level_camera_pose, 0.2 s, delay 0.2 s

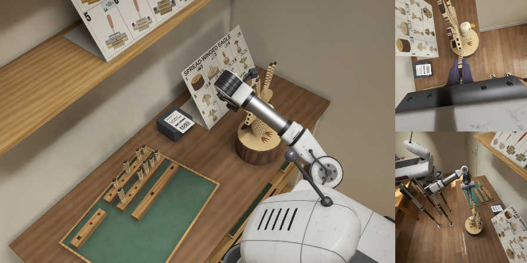R 147 969 901, 30 85 42, 82 -1 -57, 6. Base. Camera 2209, -1 78 63, 100 1 0
R537742475530585542582499443006 B500500500

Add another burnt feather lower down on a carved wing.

R545744481532583545582499443000
